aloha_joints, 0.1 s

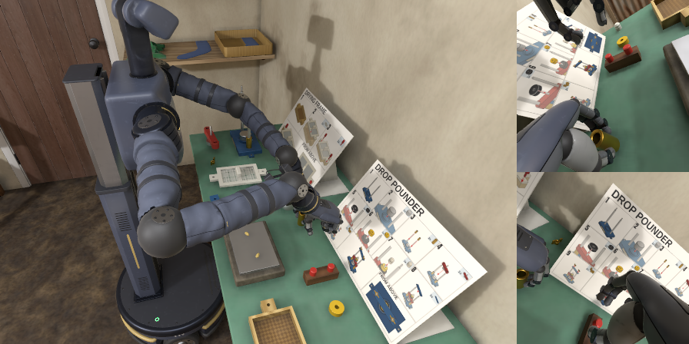R joints 103 93 -109 115 69 -50 29, 472 -440 152, 1 1 -100, 100 0 1, 40, tips 15 20 125, 24 75 126, 6 74 125, -10 40 66, -21 39 60. L joints 71 -17 -94 57 61 -47 20, 492 -282 37, 0 0 -100, -48 88 0, 18, tips 15 -29 124, 24 -62 125, 6 -62 125, -10 -42 56, -22 -41 52. Torso joints 683. Base. Camera 125 -992 837, 22 76 -61, 96 -26 2
[1.242, -0.299, -1.639, 0.999, 1.073, -0.815, 0.354, 0.18, 0.015, -0.029, 0.124, 0.024, -0.062, 0.125, 0.006, -0.062, 0.125, -0.010, -0.042, 0.056, -0.022, -0.041, 0.052, 1.793, 1.625, -1.905, 2.011, 1.212, -0.879, 0.513, 0.41, 0.015, 0.020, 0.125, 0.024, 0.075, 0.126, 0.006, 0.074, 0.125, -0.010, 0.040, 0.066, -0.021, 0.039, 0.060, 0.683, 0.000, 0.000, 0.000]

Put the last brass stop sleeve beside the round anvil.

[1.298, -0.271, -1.597, 1.067, 1.084, -0.879, 0.390, 0.03, 0.017, -0.047, 0.119, 0.023, -0.054, 0.122, 0.006, -0.055, 0.122, -0.011, -0.042, 0.056, -0.021, -0.040, 0.052, 1.793, 1.625, -1.905, 2.013, 1.211, -0.879, 0.515, 0.42, 0.015, 0.020, 0.124, 0.024, 0.075, 0.126, 0.006, 0.074, 0.126, -0.010, 0.040, 0.066, -0.021, 0.039, 0.059, 0.683, 0.000, 0.000, 0.000]
